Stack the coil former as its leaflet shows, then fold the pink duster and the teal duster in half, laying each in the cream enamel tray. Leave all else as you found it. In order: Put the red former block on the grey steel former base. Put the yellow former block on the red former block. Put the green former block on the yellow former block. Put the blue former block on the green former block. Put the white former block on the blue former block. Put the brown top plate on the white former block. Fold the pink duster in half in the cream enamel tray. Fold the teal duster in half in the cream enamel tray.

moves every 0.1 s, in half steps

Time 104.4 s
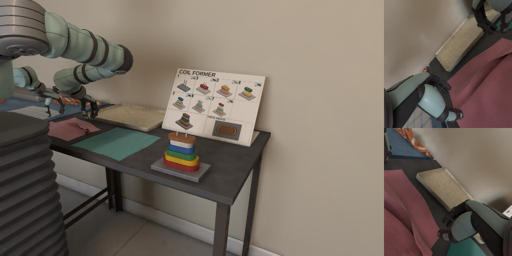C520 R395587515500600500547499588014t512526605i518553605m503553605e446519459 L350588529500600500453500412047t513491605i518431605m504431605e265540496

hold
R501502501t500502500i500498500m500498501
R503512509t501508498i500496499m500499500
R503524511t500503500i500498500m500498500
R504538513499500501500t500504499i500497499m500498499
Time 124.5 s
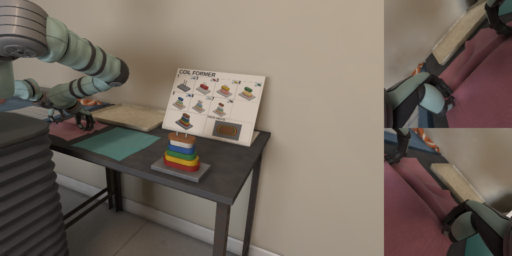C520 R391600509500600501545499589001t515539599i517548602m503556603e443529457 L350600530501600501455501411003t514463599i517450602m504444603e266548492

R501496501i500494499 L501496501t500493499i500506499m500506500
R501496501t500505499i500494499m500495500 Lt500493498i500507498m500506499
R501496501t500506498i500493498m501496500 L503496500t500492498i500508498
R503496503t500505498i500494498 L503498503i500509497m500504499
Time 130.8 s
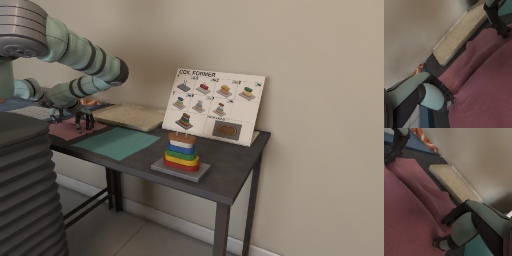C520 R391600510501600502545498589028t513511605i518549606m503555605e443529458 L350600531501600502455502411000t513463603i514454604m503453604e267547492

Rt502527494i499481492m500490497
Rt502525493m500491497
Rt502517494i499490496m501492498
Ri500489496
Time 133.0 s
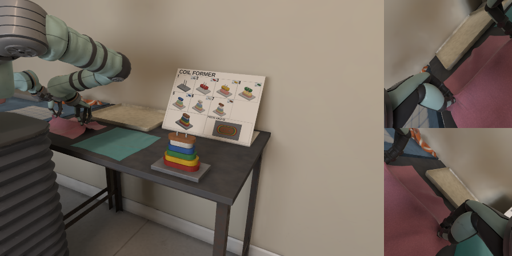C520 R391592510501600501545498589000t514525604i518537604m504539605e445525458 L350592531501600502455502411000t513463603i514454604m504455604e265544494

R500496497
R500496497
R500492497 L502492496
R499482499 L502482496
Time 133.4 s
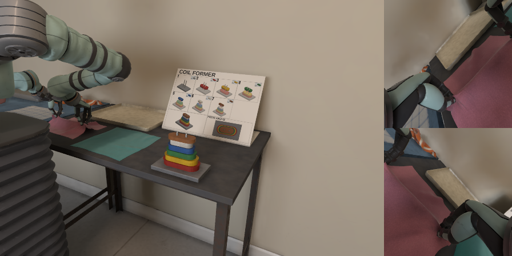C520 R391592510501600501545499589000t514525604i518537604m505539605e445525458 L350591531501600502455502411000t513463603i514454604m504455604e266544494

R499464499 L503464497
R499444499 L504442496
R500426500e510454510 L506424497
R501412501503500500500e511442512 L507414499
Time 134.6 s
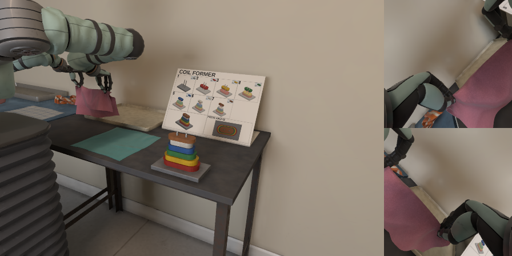C520 R414559532513596526543471585000t513526604i518537604m505538605e457507456 L375559552513596526457529414000t513463603i514455604m504455604e286539509

R584498571529500487500e510508490 L584498571530500485500e572512512
R584500571529500487500e504508496 L584502571530500485500e575510509
R582502571529498487500e497514500 L582504569529500487500e576506505
R578508567526498487500e487522504 L576510563527500488500e576504502
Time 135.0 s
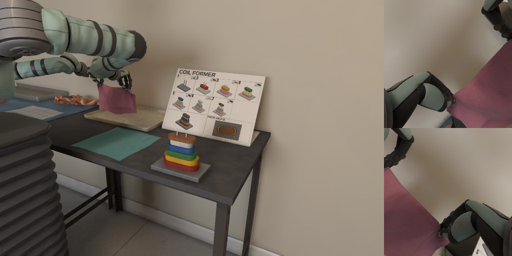C520 R433559549522586545539450577000t513526604i518537604m505538605e458509455 L394559569522587545462550422000t513463603i514455604m504455604e303540512

R573514563524500488500e479528509 L571516560526500487500e578502498
R568518560524500488500e469534513 L565524557524500488500e581502492
R558520552521498491500e461538515 L558526547521500491500e581500486
R550520544519498493500e456538517 L550526538519502491500
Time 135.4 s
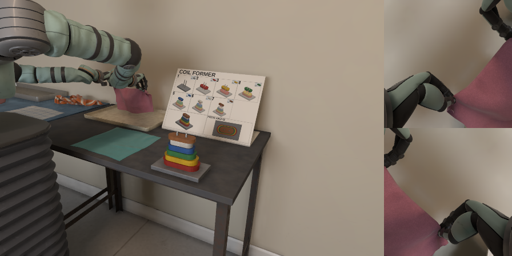C520 R449563564529575559533434568000t513527604i518537604m505538605e452515457 L409564582528576559467565432000t513464603i514455604m504455604e320540510

R539516532514500495500 L537520528514502492500
R525510520509500495500 L524514516510500496500
R511504509506500497500 L510508507
R503500500 L503500500i502513495
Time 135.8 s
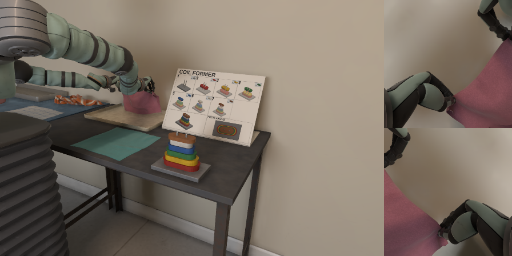C520 R456566570531570564531429563000t513527604i518537604m505538605e445520460 L415567587531570564469571437000t513464603i514455604m504455604e331539508

L500498497501502499500
R497496497501500499500
Lt502480491
Lt502480490
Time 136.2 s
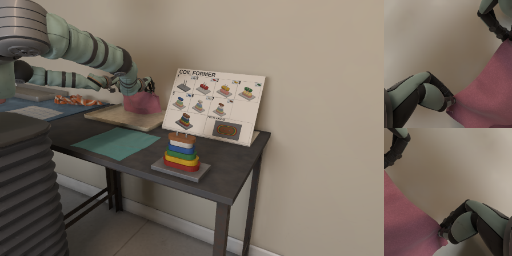C520 R455566570532569565531428562000t513527604i518537604m505538605e445521460 L416568588532569564469572438000t513464603i514455604m504456604e331539508

Li502513494
Lm500505497
R497494494 L496496496
hold
L496494496
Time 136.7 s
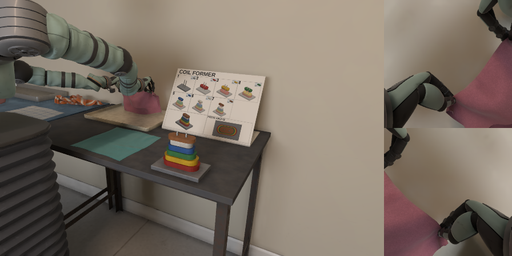C520 R455566570532569565530428562000t513527604i518537604m505538605e445521460 L415568587532570564469572438000t513464603i514455604m504456604e331539508

hold
hold
hold
hold
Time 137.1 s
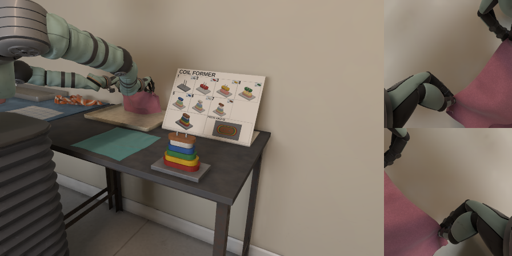C520 R455566570532569565531428562000t513527604i518537604m505538605e445521460 L415568587532570564469572438000t513464603i514455604m504456604e330539508

R488512476 L489512477
R479528454499500501500 L479530454499500501500
R472540438 L470540440
R468546431496500501500e529522472 L466546433497500503500
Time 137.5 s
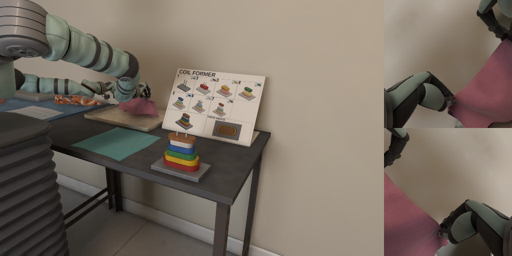C520 R450573560531570564531429563000t513527604i518537604m505538605e451524455 L410575577531571564468571437000t513464603i514455604m504456604e323547505

R466550430490500504500e525518477 L465548431493500504500e455538479
R466550433487500507500e522518477 L466548433486500505500e458532479
R469550436483500508500e519518476 L468548434483500508500e464530479
R472550438480500511500e515516481 L470548437481500509500e469524479
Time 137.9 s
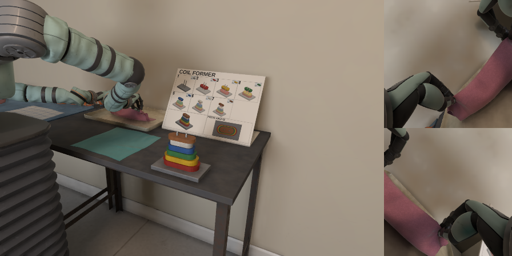C520 R443585545527578556535438570000t513527604i518537604m505538605e457528449 L403587562527578556465562430000t513464603i514455604m504455604e313555500

R474550447478500512500e509512486 L476548446477500511500e479518484
R478548457479500509500e503510492 L478544457477500511500e486512488
R485536470486500505500 L485536470487500507500e493510490
R492522483494500503500t502523491i497487493 L492522483494500503500t502481491m500505498
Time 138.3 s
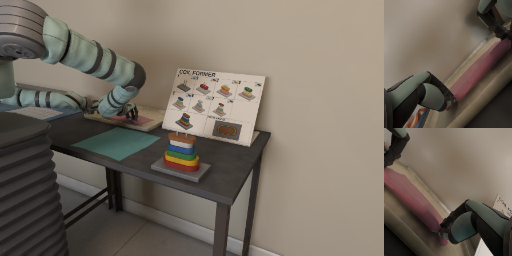C520 R439595537522586546538449577000t513527604i518537604m505538605e458531447 L399597554522586545462550423000t513464603i514455604m504455604e308558496

R497510491t501514495i499497498m499502499 L496508493t501491496i503506498m500498500
R500500500499500501500t500496500i501516503m499516501 L500498500t500511501i503490501m500486502
R501494504t500483500i500531502m499532502 L501494504t499526501i503478501m500476501
R503490506t501479501i500533501m499527501 L504492507t499529501i501479501m500479501
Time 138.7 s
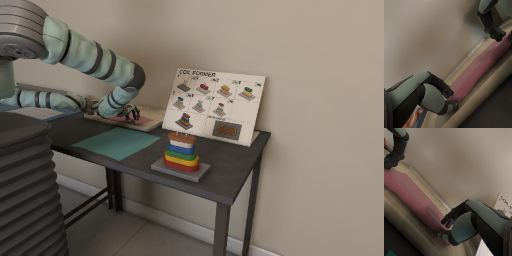C520 R439596537522587545538450578024t513520604i518556607m504558607e458531447 L399597554522587545462550422023t513476604i517442605m504439606e309558496

R503490506t500484500i499520499m500515499 L504492507t499521500i501482500m500486500
R504492504t500493500i499508499m500507499 L503494506t500514500i500492500
R503492506 L501494504t500511500
R504492507m500503500 L503494506t500511500
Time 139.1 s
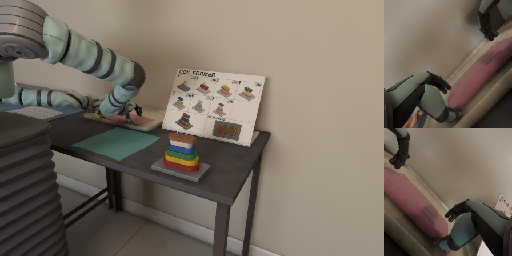C520 R440595538522587545538450578048t513509605i517570605m504569606e458530447 L400596556522587544462550422046t513489604i517430606m504430605e310558497

R504492507 L503494506
R503492506 L503494506t500507500
R501492504 L501496504
L500496503
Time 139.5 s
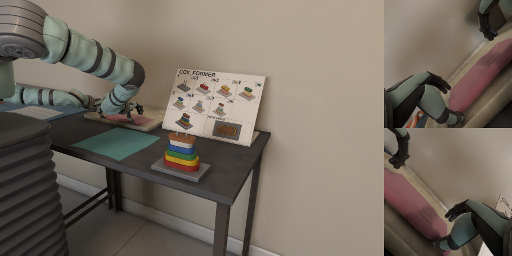C520 R441594540522587545538450578049t513509605i517570605m504570605e458530448 L400595557522587544462550422053t513495604i517430606m504430605e311557498

R500494500 Lt500501500
R500496500 L500498500
Lt500499501
Lt500498501
Lt500497501
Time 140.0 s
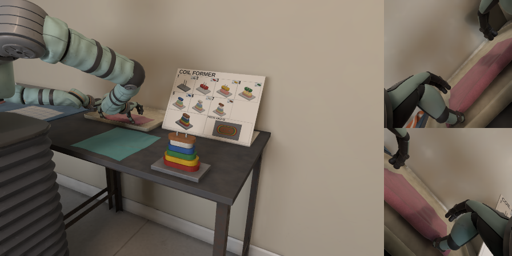C520 R441593540522587545538450578049t513509605i517570605m504570605e457529448 L401595557522587544462550422052t513495605i517430606m504430605e311557498

Lt500497500
Lt500497500
R500498500
hold
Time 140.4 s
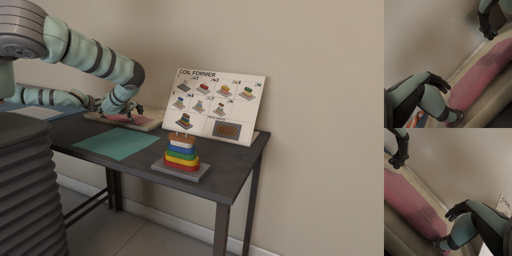C520 R441594540522587545538450578049t513509605i517570605m504570605e457530448 L401595557522587545462550422049t513492605i517430606m504430605e311557498

hold
hold
R499482496497500500500 L497482497499500501500
R500466494493500504500 L497464497493500504500
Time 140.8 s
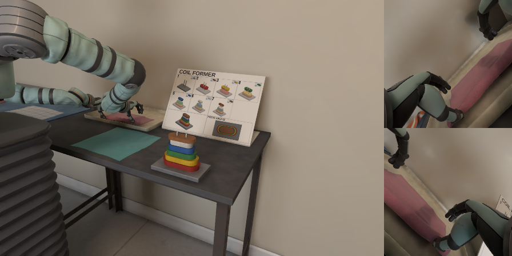C520 R441591540521588543539452579049t513509605i517570605m504570605e458529448 L400593557521588543461548422049t513491605i517430606m504430605e311556498

R506444497486500508500e522446506 L500440506486500508500e503470530
R511422500477500511500e525420512 L502418517477498511500e515454541
R520412509469500513500e518410513 L506410527470498515500e530442546
R522414515467500515500e508412514 L510410534468500516500e541434546
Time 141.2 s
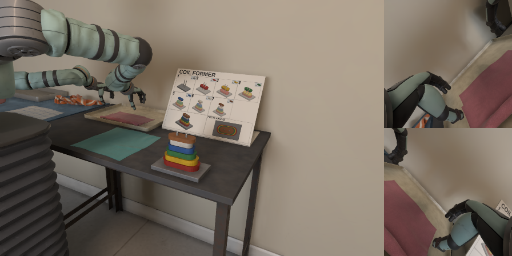C520 R444576541513596526542471586049t513509605i517570605m504570605e463513449 L401576562512596526458529414049t513491605i517430606m504430605e313548506

R518430513476500512500e500432511 L512426527474502511500
R511452509484500510500 L507450516483502508500
R506474503491500505500 L503472506
hold
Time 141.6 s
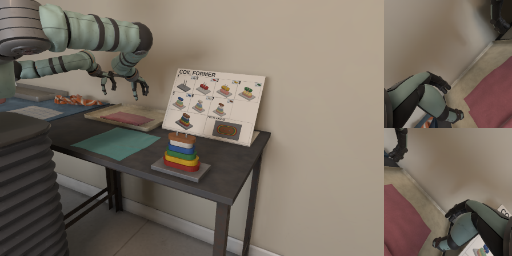C520 R446568543507598516543483588049t513509605i517570605m504570605e463503451 L403567565507598516456518412049t513491605i517430606m504430605e319538511

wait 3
L499498499
R497496497 L497498500
L497498500
L499498499
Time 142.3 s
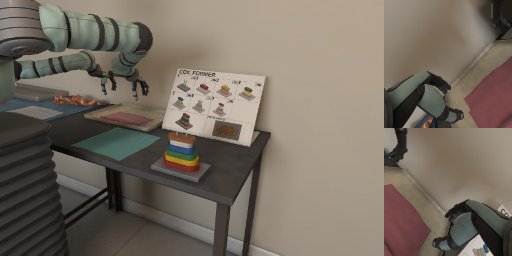C520 R446567543507598516544483588049t513509605i517570605m504570605e463503451 L402568565508598516456518412049t513491605i517430606m504430605e319538511

hold
hold
R500498497 L499498499
R499510499e504540499 L499508499497500500500e512524492
R499528499e511584495 L500526497e519558485
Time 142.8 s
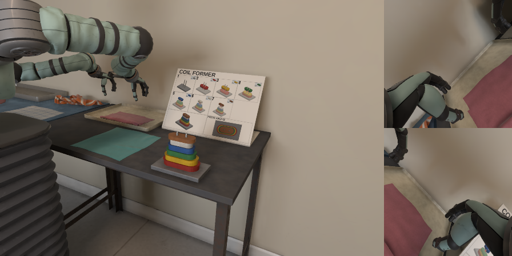C520 R446570543507599516544483588049t513509605i517570605m504570605e464506451 L402570565508599515456516412049t513491605i517430606m504430605e320541510

R501544499e513606493 L501544499e520578484
R501550499500500500500e509612495 L500552500e522582482
R499546499e504600496 L500544500e519576485
R499536499500500500500e504588499 L497536497e517568489
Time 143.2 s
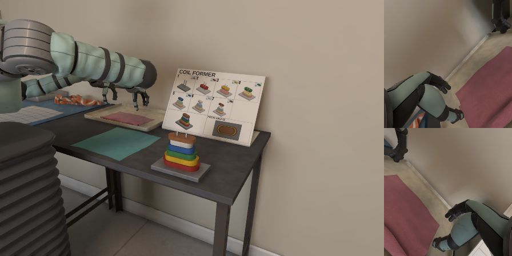C520 R446581543507599515544484589049t513509605i517570605m504570605e466529449 L403581565508599514456516412049t513491605i517430606m504430605e324558506

R497532497e503586500 L497532497e520566489
R499530496e500592497 L499530496e526568487
R500522497501500499500e499592499 L500520497e532568484
R499504499e492576500 L499504499503500500500e533552482
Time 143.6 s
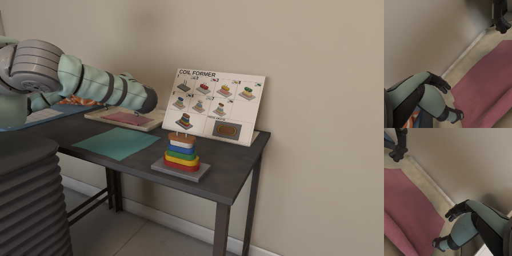C520 R446588542507599515543484589049t513509605i517570605m504570605e467549448 L403588565508599515456516412049t513491605i517430606m504430605e328574503

R499494499501500499500e489542500 L499494499e523522486
hold
R496496496
hold
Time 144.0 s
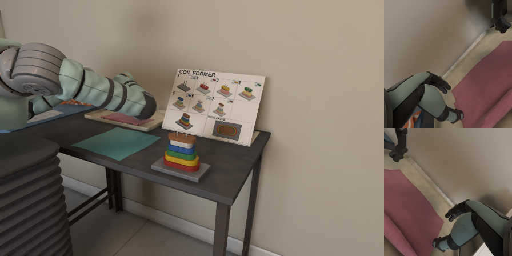C520 R446586542507598516543483588049t513509605i517570605m504570605e466554448 L402587565508598516456518412049t513491605i517430606m504430605e331577501

hold
R504504507496500501500 L504504510494498503500e504484516
R510510516489500505500 L509510521489498505500e509466533
R516522526479500509500 L516522540480500511500e526444542
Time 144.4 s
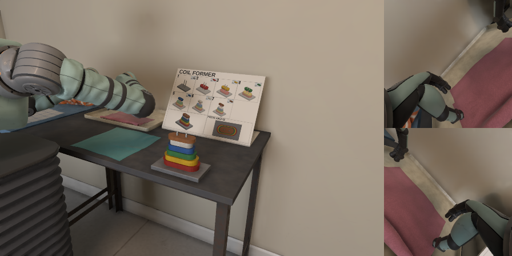C520 R448589545505599509544490589049t513509605i517570605m504570605e465553450 L404589569504599509456510411049t513491605i517430606m504430605e332574504

R526532536471500513500 L520532556471500513500e550420547
R522536532476500512500 L519536549474500511500
R514536520486500508500 L512534530481500507500
R505526509493500504500 L504524513
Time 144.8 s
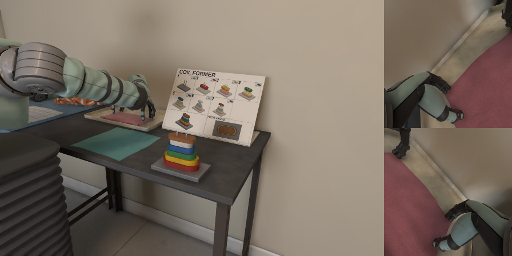C520 R452598551496600493544508589049t513509605i517570605m504570605e457549458 L408598578496600492456491410049t513491605i517430606m504430605e342559512

R500512500 L500512503
R499504496 L497504497
Ri501500500
L499504499499500501500
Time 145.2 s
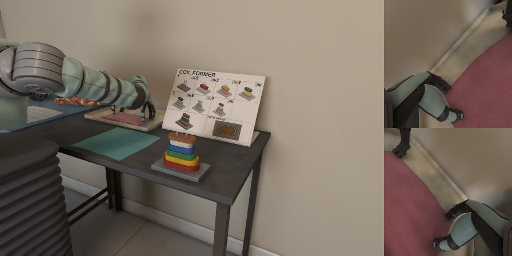C520 R452598551496600493544508590048t513509605i518570605m504570605e456549459 L408598578497600493456492410048t513491605i517430606m504430605e343558512

Li501501500
hold
hold
R497504497m499501500 L497504494
R497504494 L496504490
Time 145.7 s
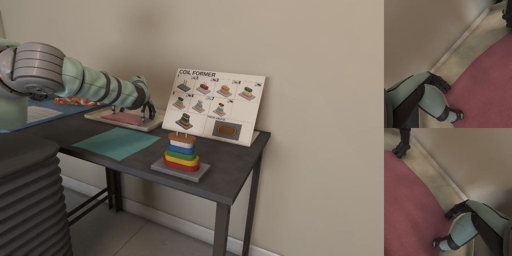C520 R452598551497600493544508590048t513509605i518569605m504570605e456549459 L408598578497600493457492410048t513491605i518430605m504430605e343558512

R496504490 L492504483
R495504486m499500501 L488504478
R492504483 L487504474i500500499
R492504483 L484504471m499500500e476522498
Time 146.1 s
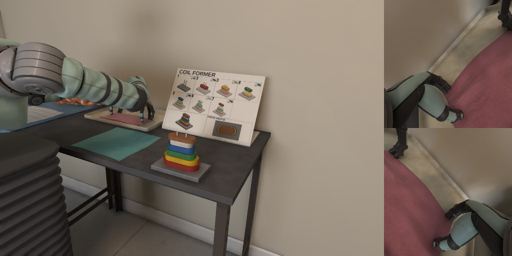C520 R451598549497600494544507590049t513509605i518570605m503570605e457551457 L405598573497600493456492410048t513491605i518430605m504430605e340563510

R492504483 L485504470e473518501
R492504483 L488504473
R495504486 L491504479i500501501
R496504490 L490504484
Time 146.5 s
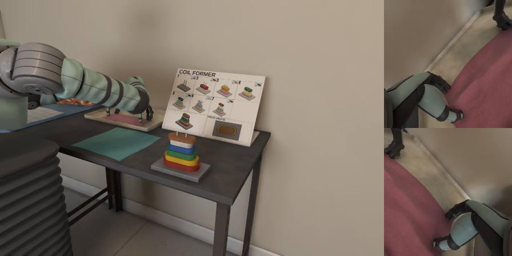C520 R449598546497600493544507590049t513509605i518570605m503570605e459552455 L403598569497600493456492410049t513491605i518430605m503430605e335567509

Rm500499501 L493504490m500500501
R499504496 Lm500500501
hold
hold
